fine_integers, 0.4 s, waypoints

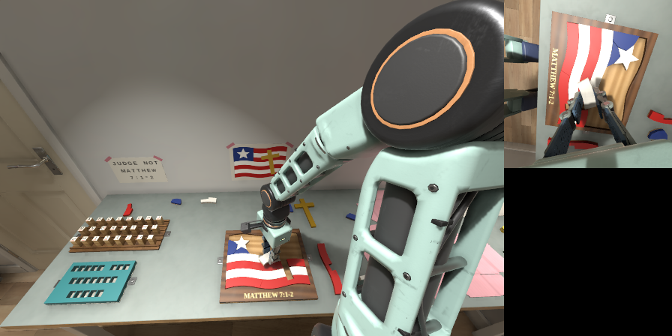R 332 76 884, 0 1 -100, 89 46 1, 27. Base. Camera 7 135 1491, 80 0 -60, 0 -100 0
33239,7585,88432,-16270,-26769,-185,2686,0,0,0

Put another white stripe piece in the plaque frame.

36240,-415,86932,-21443,-22919,-13,1706,-20,26,0
